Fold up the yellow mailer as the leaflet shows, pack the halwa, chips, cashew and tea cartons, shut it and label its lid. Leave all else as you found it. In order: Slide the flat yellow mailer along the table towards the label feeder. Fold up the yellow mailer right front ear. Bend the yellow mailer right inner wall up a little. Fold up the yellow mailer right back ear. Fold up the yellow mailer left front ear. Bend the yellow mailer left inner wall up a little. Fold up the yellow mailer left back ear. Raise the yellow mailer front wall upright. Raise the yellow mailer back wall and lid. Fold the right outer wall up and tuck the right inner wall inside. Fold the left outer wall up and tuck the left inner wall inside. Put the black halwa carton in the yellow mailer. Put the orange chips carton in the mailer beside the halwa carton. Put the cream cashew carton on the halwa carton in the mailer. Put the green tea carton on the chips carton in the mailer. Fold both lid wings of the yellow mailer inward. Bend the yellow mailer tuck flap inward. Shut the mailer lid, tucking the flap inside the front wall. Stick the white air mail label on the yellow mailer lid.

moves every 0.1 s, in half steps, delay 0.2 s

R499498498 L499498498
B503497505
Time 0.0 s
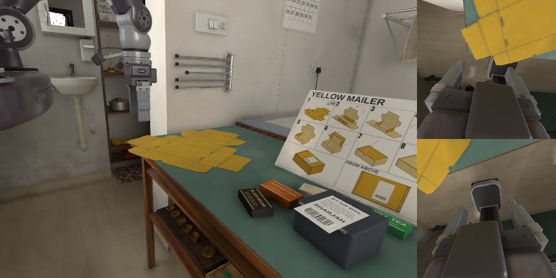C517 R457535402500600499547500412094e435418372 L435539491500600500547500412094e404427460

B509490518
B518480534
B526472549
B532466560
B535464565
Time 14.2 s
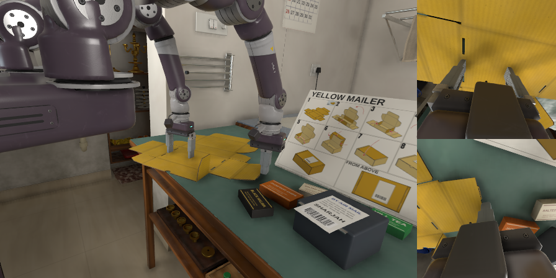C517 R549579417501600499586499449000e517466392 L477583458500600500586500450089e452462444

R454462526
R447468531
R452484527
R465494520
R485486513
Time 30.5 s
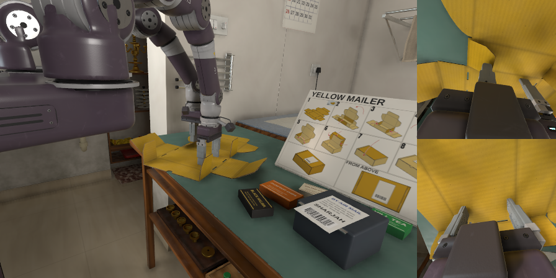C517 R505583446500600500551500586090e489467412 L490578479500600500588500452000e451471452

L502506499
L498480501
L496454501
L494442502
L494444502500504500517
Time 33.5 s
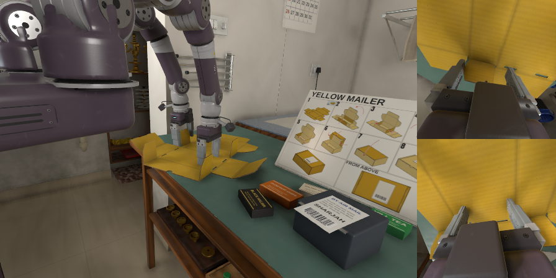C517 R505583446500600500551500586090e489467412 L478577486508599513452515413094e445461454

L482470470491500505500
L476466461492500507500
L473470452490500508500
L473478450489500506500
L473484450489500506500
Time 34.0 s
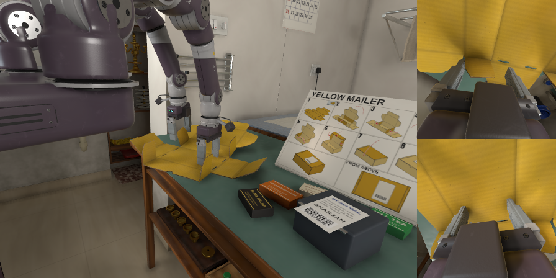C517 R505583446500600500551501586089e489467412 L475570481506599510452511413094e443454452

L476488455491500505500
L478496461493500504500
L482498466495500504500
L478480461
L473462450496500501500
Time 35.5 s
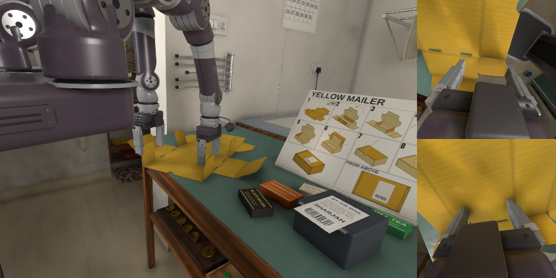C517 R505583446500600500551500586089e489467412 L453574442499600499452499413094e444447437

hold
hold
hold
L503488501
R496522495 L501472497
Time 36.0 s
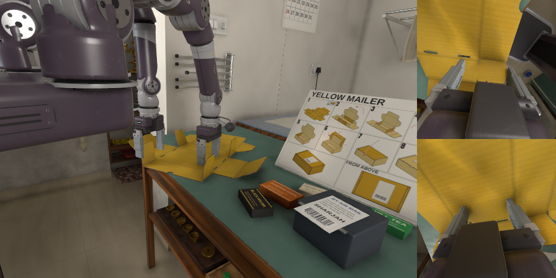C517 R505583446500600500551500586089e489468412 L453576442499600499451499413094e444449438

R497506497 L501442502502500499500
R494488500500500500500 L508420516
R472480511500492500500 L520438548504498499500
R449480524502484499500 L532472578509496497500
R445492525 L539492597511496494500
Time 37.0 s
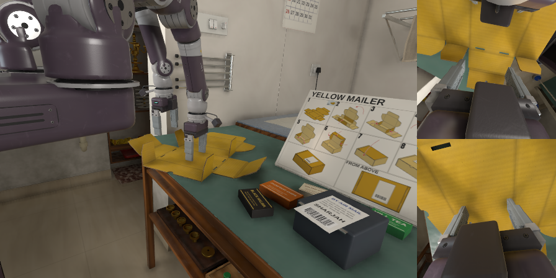C517 R493582452499600500544501590090e481466415 L465562468504600508455509411094e438441445

R501524497 L527554561504500499500
L510578522504500499500
L502566499
L499542492
L495520485
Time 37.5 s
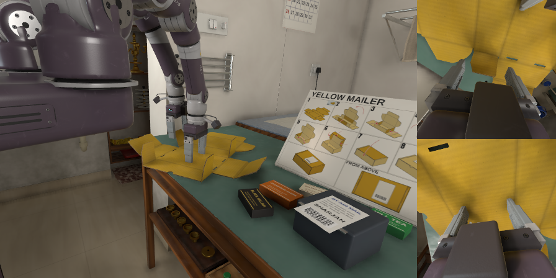C517 R493583452500600500544500590090e481468415 L473573486505599512457513411094e442457455

L494506481
L492494477497500503500
L491484473493500504500
L487476468491500505500
L483472468491500505500
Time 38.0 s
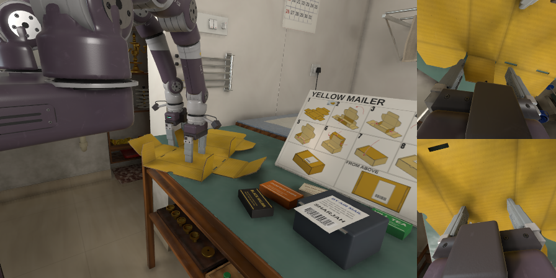C517 R493583452500600500544501590090e481468415 L473576484507599514457515411094e443459454

L483484474
hold
hold
hold
L489494472492502507500
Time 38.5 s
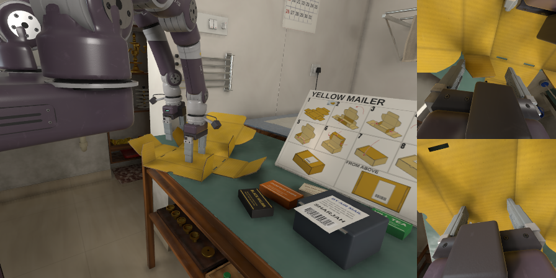C517 R493583452500600500544501590090e481468415 L471570480506599511457513410094e441453452

L483480455488502508500
L477482444487502506500
L475490443487500506500
L475500445488500508500
L476504449488500508500
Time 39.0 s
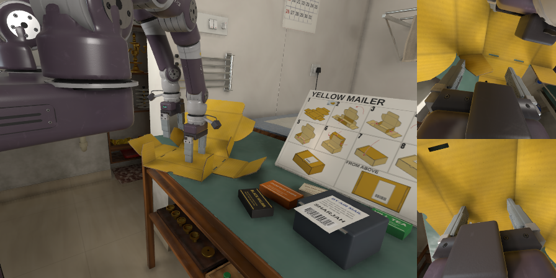C517 R493583452500600500544501590090e481468415 L469566473504600508456509411094e441447449

L474486448
L472466442
L466474429
L460498419494500502500
L458512413
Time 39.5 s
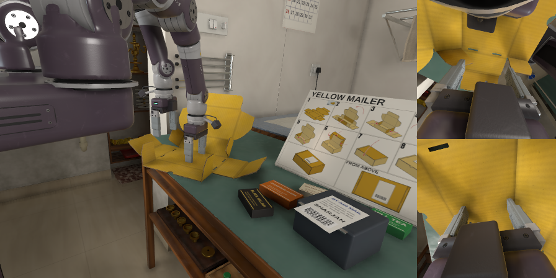C517 R493583452500600500544501590090e481468415 L462561459501600502456502410094e439440442

L460524419
L476552449
L493574485
L501566504
L505542509
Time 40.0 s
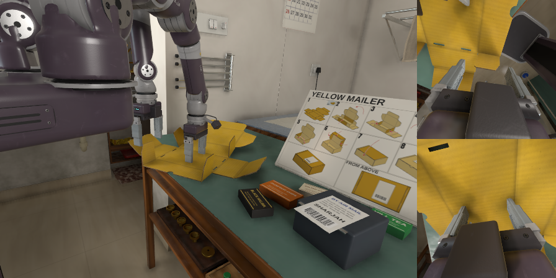C517 R493583452500600500544500590090e481468415 L452566439500600500456500410094e441440434

L504518507
hold
hold
hold
hold
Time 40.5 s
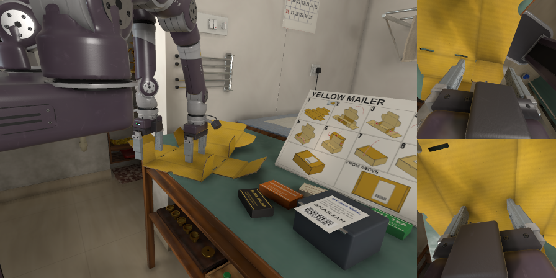C517 R493583452500600500544500590090e481468415 L452576440500600500456500410094e445450436

hold
L503502501
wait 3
L502500512
L504498520
L507486521
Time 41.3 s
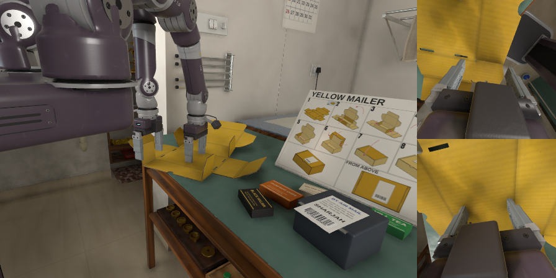C517 R493583452500600500544500590090e481468415 L453577440500600500456500410094e445450436

L510474518
R499524496500500500500 L517466524
L519464532
L523470537
L527476544
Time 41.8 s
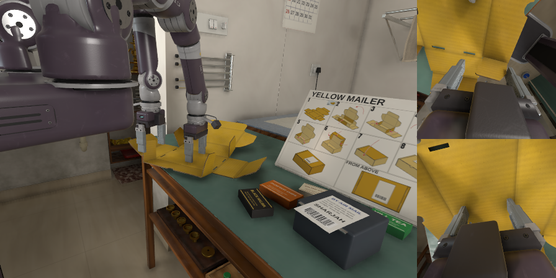C517 R493583452500600500544500590089e481468415 L455570445499600499456499410094e442444439

L531482549
L531492549
L531500549
L528508545506500498492
L524516539
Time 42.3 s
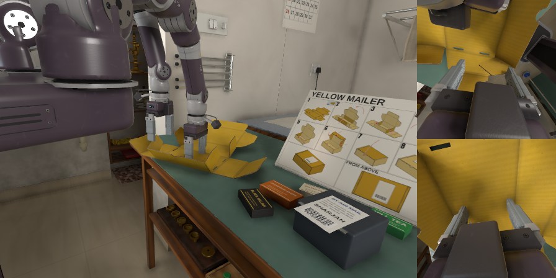C517 R493583452500600500544500590089e481468415 L461565456499600498456497410094e440443443

L518522528505498496503
L511522513
L505524503
hold
hold
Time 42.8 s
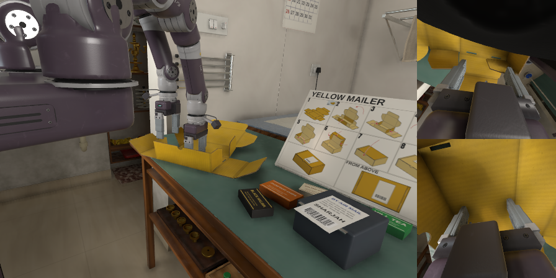C517 R493583452500600500544500590089e481468415 L466566462499600498456498410088e441446445

hold
hold
L501522508504502499500
R498516494 L506522517504504499500
R500480494 L502522512
R502438493500500500503 L497520503506502498500
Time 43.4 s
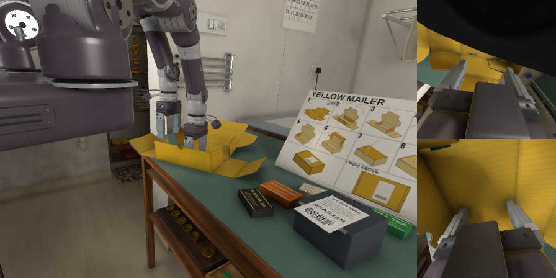C517 R493583452500600500544500590089e481468415 L467566463499600498456498410089e442446446

R519420487 L494516496
R535434473500502500504
R545446470
R542448469500504500500
R517456463
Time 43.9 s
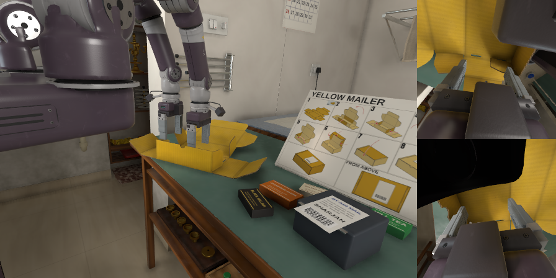C517 R498569448500600500545500589094e484453409 L468567465500600498454498411088e442447447

R489468455
R475486449e494478489 Le496516493
R473506452
R482530464
R492552482
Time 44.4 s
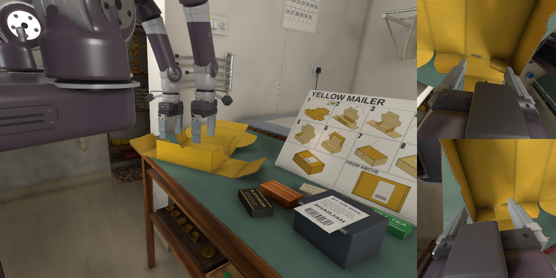C517 R499561438500600500546500589094e484444404 L468567465499600498454498411088e441448446

R501566502
R507568515500500500496
R508558518
R508546518
R506534511
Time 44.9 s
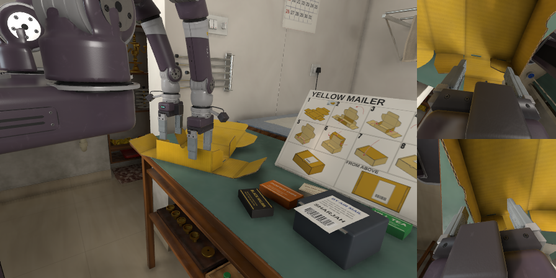C517 R498575435499600500546501589090e486454408 L468567465499600498454498411088e441448446

R501526504 L492512496504500499506
R501520502 L492488494
R501518502 L494466500506500498500
R499518498 L512456542513500494500
L526468584518500492500
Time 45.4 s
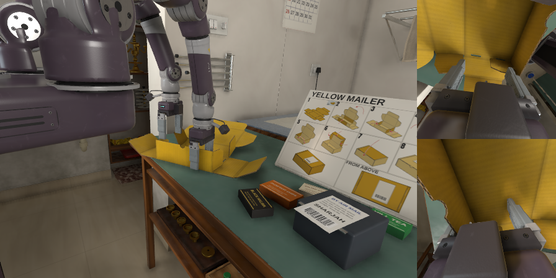C517 R499583438500600501546499589090e487462410 L467565464499600499455499411094e439445445

L536488602515500493500
L540508594509500495500
L526540559506500498500
L509568520
L499564498
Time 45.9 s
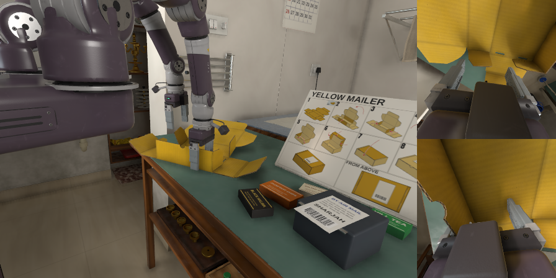C517 R499583438501600502546498589090e487462410 L474560483505600509455510411094e439448450

L497542492
L498522494
hold
hold
hold
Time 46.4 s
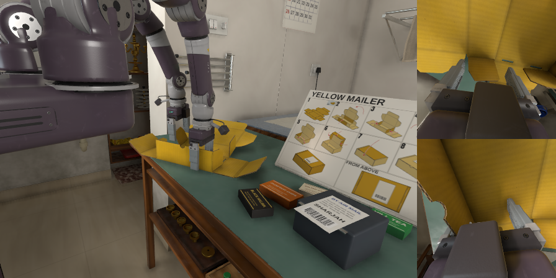C517 R499583438501600502546498589090e487462410 L475573485505599510455511412094e442458453

R497520499 L495500491
R497522499 L487496481
R497524499 L485486475498498501500
L484478472494498502500
L484478465493500504500
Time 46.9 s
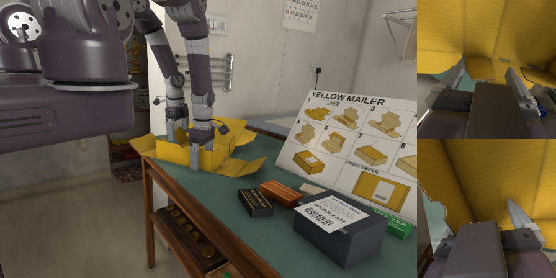C517 R499583438501600502546498589090e487463410 L473572482505599510455512412094e441457453

L482482460491502505500
L483488455491500505500
L485496455491500505500
L486502458491500505500
L485508463491500505492
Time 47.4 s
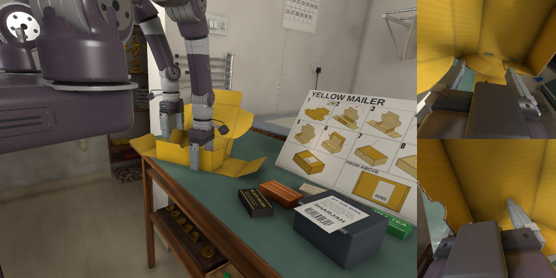C517 R499583438501600502546498589090e487463411 L469566472503600506455507411094e439449448

L487514468
L492516475493500504500
L494518481493500504504
L496520487
L496524489
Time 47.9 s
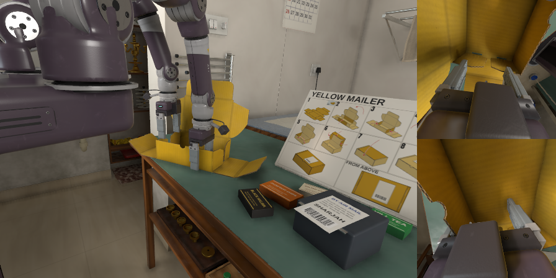C517 R499583438501600502546498589090e487463411 L467566465501600502455503411084e440447445

L497528492
hold
hold
R496500495495500504504 L496528493496500501497
R496472493 L495528491
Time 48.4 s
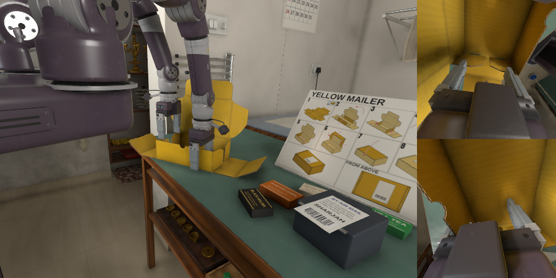C517 R499583438501600502546498589091e487463411 L467566464501600502455502411087e440447445

R496428495
R501398491498504501487 L494526494
R522410484498518501500
R552434478498534501477
R582464474499554503500
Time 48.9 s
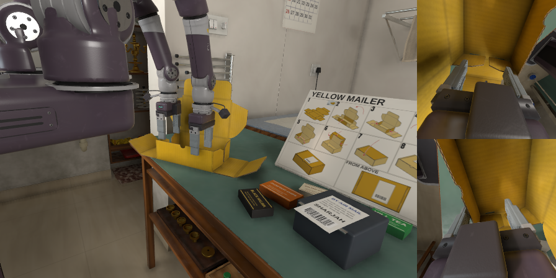C517 R499568436500600501548499588081e486451407 L467566464501600501455501411083e440447445

R603488467498570501477
R612498464498576501500
R611500467500576500486
R604508471499578498500
R595518476497580499490
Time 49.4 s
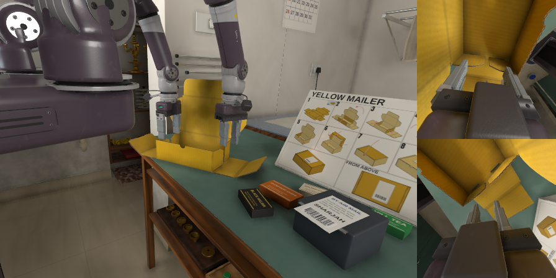C517 R524561428499600500588501547021e498446398 L467566463501600501455501411083e440447445

R590526480497580499500
R587530483499578498491
R578538487499572498500
R560548490499558498500
R532564495501534497500
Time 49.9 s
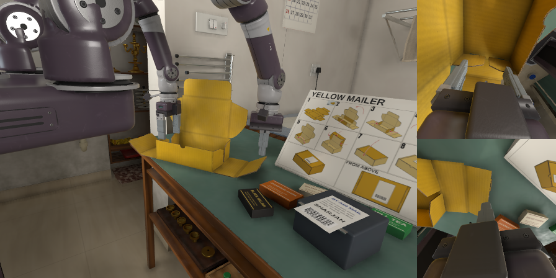C517 R551569422498600500595501469000e515461392 L467566463501600501455501411083e440447445

R508572499501512497500
R489544506
R479506511
R473474515
R468460517500500500500
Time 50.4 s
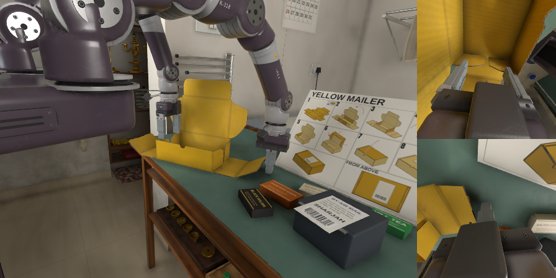C517 R553581423499600500589501455000e517472393 L467566463501600501455501411083e440447445

R459460522502500506500
R449472525504500511500
R448494526508500516500
R453506524511500520510
R462488519508500516509
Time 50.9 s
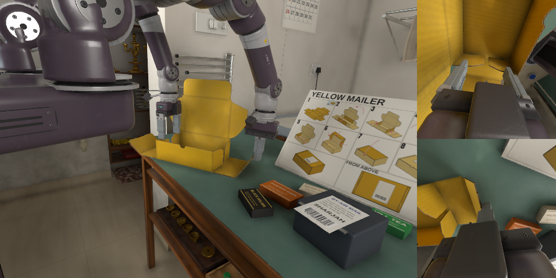C517 R543573427495600502589506455000e513463395 L467566463501600501455501411083e440447445

R466460518506500513511
R455450524506500513500
R448454526507500515513
R441468531507500515500
R436486534507500515514
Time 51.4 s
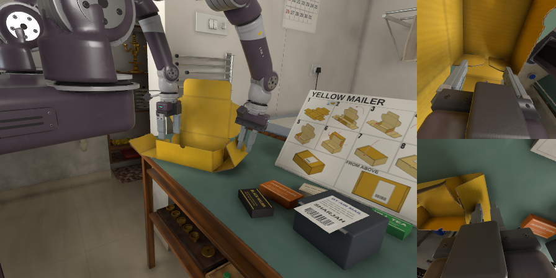C517 R532565433482598509587521456033e511458395 L467566463501600501455501411083e440447445

R434504535508500516500
R439520533507500515514
R457532523504500505500
R479536511498500494500
R489536506493500485500
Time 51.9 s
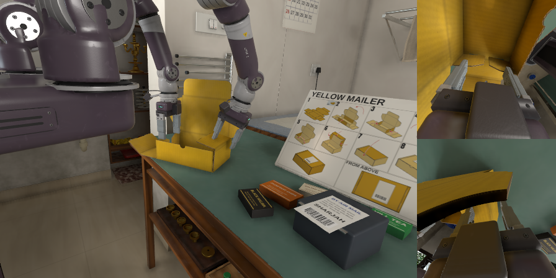C517 R516565441470594515584534457062e505457399 L467566463501600501455501411083e440447445

R494534502490500478490
R499532498487500462500
R505532496490502451487
R508530497510502454500
R510526499530500469484
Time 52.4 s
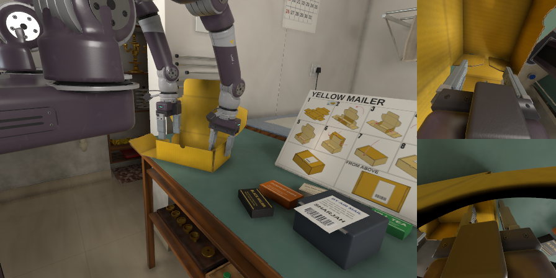C517 R514575442497600507589506455039e496459406 L467566463501600500455501411083e440447445

R512518498531498479500
R508518493523500482500
R508516493522502484500
R509516490523500486500
R509514489516500490500
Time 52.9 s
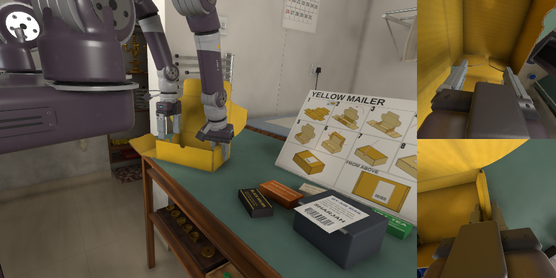C517 R516579442517594529590497455025e493460402 L467566463501600501455501411083e440447445

Re435572387
R504504494e437564395
R504504494499502498494
R504498494506502494500
R501490497514500491490
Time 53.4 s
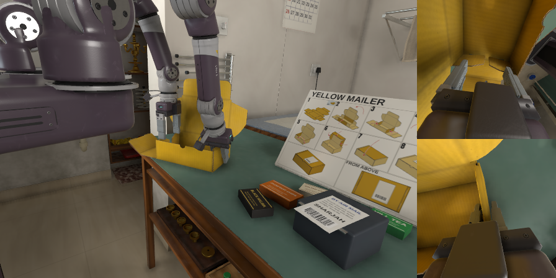C517 R517580441522590538589497455023e493463400 L467566463501600500455501411083e440447445

R501492497515500495491
R502500499511500501492
R502504499506500500493
R500504500504498499493
R500504500503498497493
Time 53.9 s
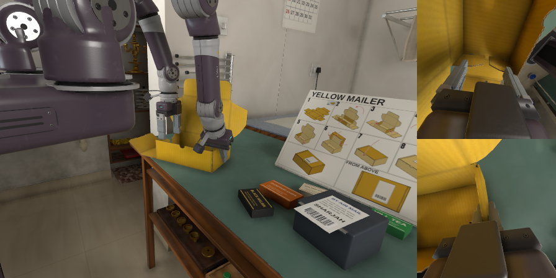C517 R517579441522587544589501454014e493463399 L467566463501600500454501411083e440447445

R500504500503500497493
hold
hold
hold
hold
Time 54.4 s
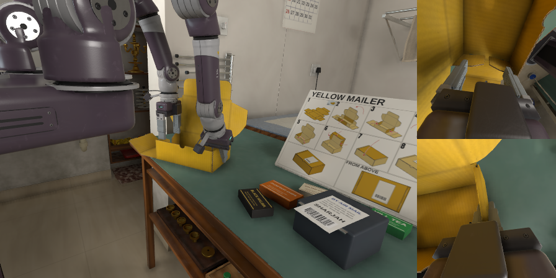C517 R517579441523587545589500454013e493463399 L467566463501600501454501411083e440447445

hold
R501512497504500499507
R503520497
R503526497
R503530497502498499507
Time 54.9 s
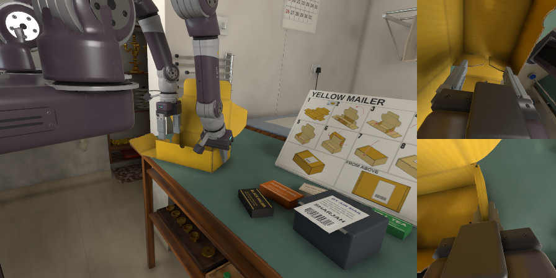C517 R517579441523586545589500454013e493463399 L467566463501600500454501411083e440447445

R503530497
R503528497504498499507
hold
hold
R503520497 L494502496
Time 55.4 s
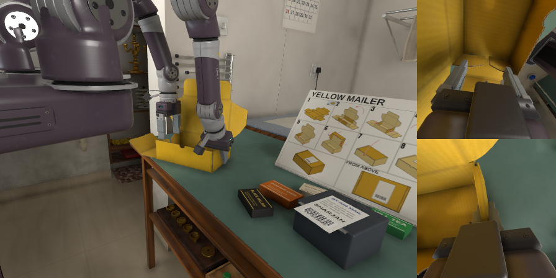C517 R517580441522587545589500455014e494464399 L467566463501600500455501411083e440447445

R503516497504500499500 L489480499501494502477
L466478518503464501500
L437488534500432500460
L425496542500418500476
L424500543500414500480
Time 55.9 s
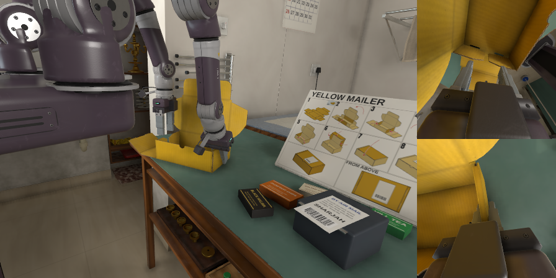C517 R517580441522587544589500455014e494464399 L461563465500600500473500404046e437444445

L425506542500414500500
L425510542501414502493
L428516543501414502500
L432524544501416502492
L441534539501422502500
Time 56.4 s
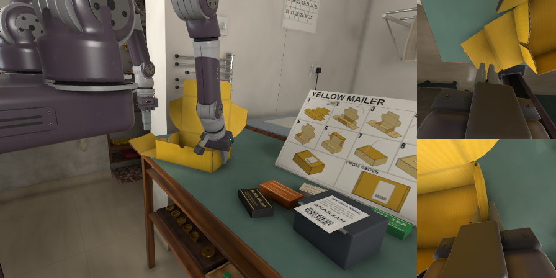C517 R517580441522587544589500455014e494464399 L440564477501600500551500414008e425442454

L452546533501432502500
L473564520501460502500
L493574504
L511548494
L521508489502502499500
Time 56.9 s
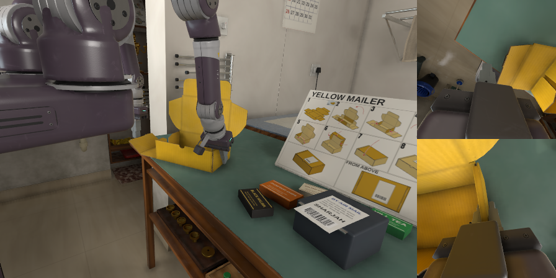C517 R517580441522587544589500455014e494464399 L428580485500600499589500455000e418455466

L528474484
L532458483501500497500
L544460479498500494500
L552472474494500489500
L552494472490502484500
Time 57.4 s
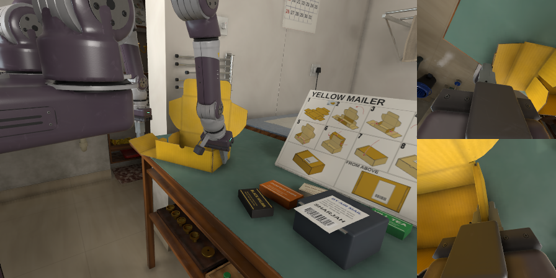C517 R517580441522587544589500455014e494464399 L435574481502600500589498455000e422451462

L547508476489502480510
L540486482490500484509
L537458483494500487521
L545448476494500487500
L554454473493500485519
